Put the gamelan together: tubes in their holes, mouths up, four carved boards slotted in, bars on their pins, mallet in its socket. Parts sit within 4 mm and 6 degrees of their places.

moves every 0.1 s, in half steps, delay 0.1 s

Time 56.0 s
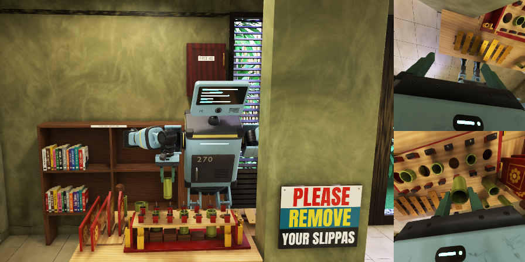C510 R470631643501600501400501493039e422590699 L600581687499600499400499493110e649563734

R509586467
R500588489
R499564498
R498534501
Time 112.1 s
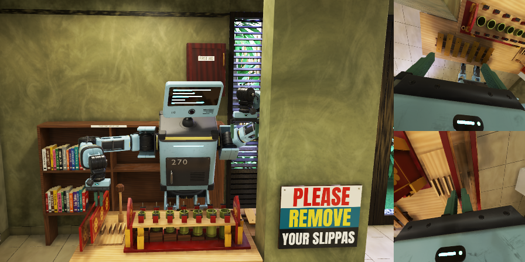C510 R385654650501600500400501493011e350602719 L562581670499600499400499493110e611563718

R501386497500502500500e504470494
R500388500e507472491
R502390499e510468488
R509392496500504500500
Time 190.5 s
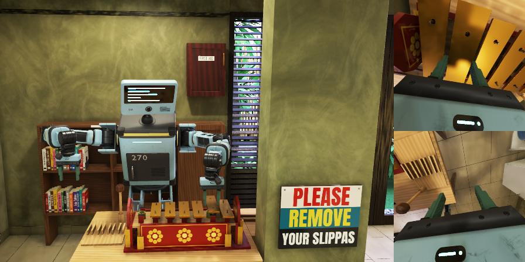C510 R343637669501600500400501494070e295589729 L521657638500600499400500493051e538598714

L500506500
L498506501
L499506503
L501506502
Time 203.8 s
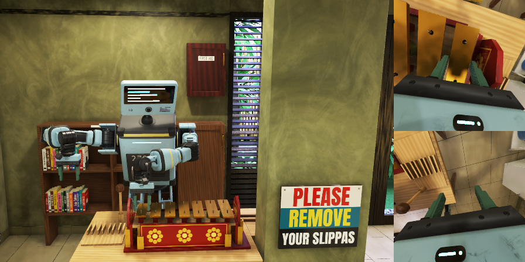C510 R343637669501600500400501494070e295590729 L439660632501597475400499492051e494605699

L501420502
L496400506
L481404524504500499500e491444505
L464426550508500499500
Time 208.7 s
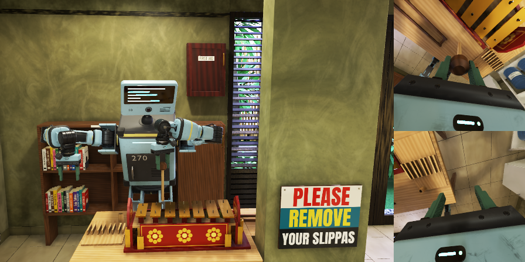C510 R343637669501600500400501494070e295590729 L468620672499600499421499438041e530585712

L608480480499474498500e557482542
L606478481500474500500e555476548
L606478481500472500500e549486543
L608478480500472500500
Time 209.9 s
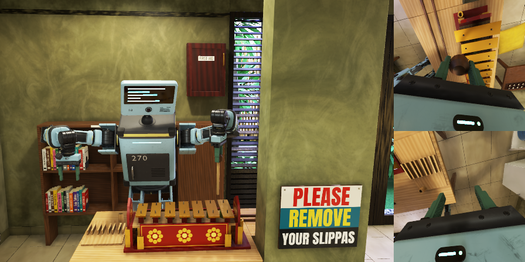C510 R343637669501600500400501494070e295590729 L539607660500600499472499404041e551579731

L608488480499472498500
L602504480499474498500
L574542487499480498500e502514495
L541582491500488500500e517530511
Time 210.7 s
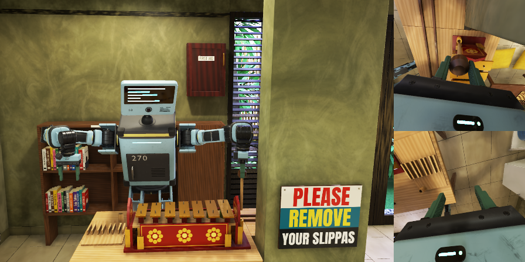C510 R343637669501600500400501494070e295590729 L559631656500600499490499401041e555590732

L498542501
hold
hold
hold
hold
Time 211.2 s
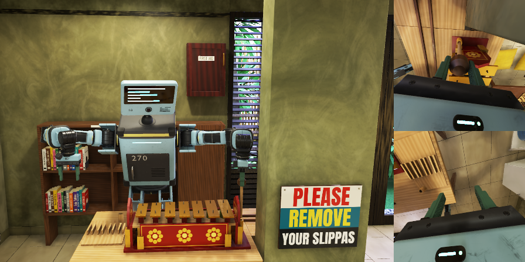C510 R343637669501600500400501494070e295590729 L559637656500600499490499401041e556592733

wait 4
L499506498
L499512498
L500518500
L501524502
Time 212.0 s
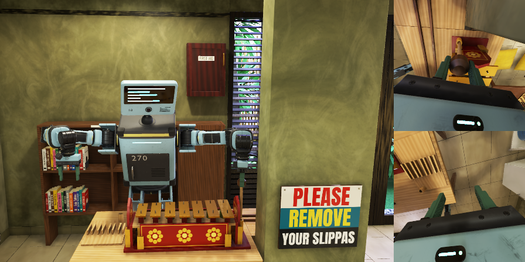C510 R343637669501600500400501494070e295590729 L559638656500600499490499401041e556593733

L500540500
L500554500e504516500
L500562500e503514503
L500558500e503518501
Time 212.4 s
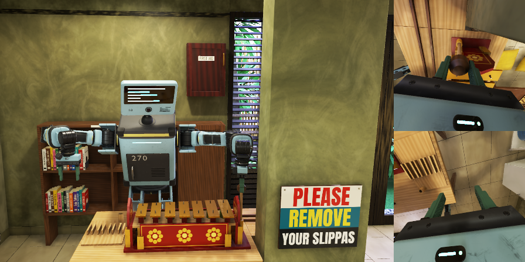C510 R343637669501600500400501494070e295590729 L559648656500600499490499401041e557597733

L500536500
hold
L500498500499500498500
hold
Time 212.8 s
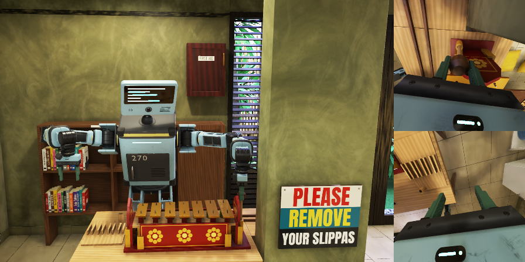C510 R343637669501600500400501494070e295590729 L559654656500600499490499401041e557598733

hold
L502500499500500500513
hold
hold
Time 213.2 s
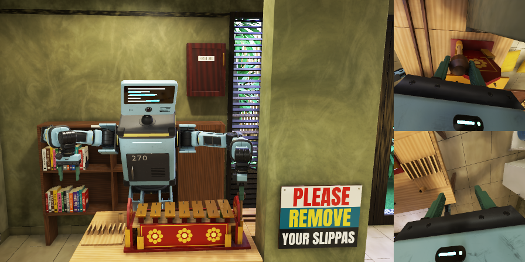C510 R343637669501600500400501494070e295590729 L559654656501600499490499401054e557598733

hold
L498496501
L498476501
L501452502
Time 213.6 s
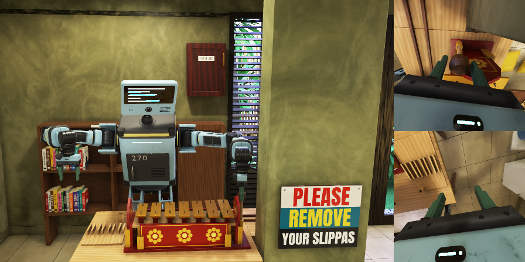C510 R343637669501600500400501494070e295590729 L559653656501600499490499401054e557598733

L499428515
L498418533
L497434563
Re500502500 L494462590502500499516e544492582
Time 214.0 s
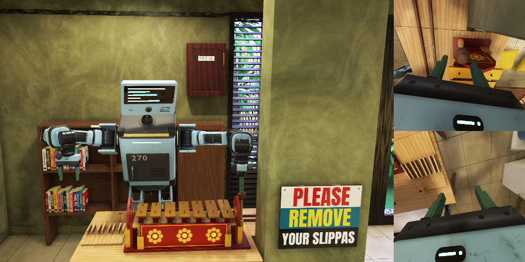C510 R343637669501600500400501494070e295590729 L558638661501600499490499401054e561593740

L493480605e546504592
L493488604e539514590
L493494586501500502500e528512577
L494498562
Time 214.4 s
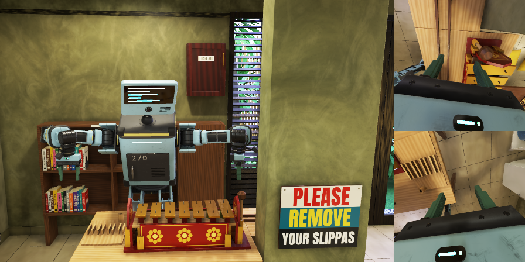C510 R343637669501600500400501494070e295590729 L557634682502600499490499401070e570595759

L498500533
hold
hold
hold
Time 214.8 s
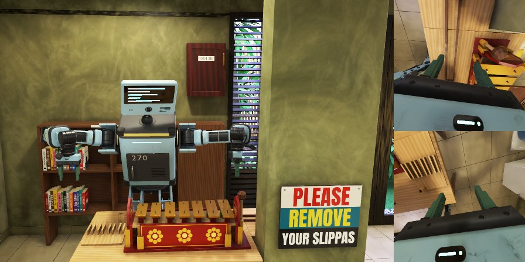C510 R343637669501600500400501494070e295590729 L557634688501600499490499401070e571596763

L498500501
hold
L500500500
hold
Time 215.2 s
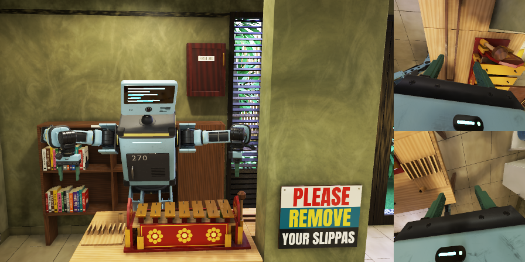C510 R343637669501600500400501494070e295590729 L557634688501600499490499401070e571596763

hold
hold
hold
hold
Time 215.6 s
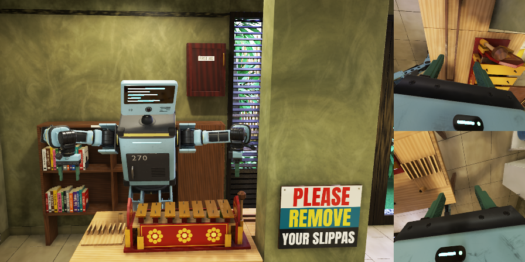C510 R343637669501600500400501494070e295590729 L557634688501600499490500401070e571596763

done
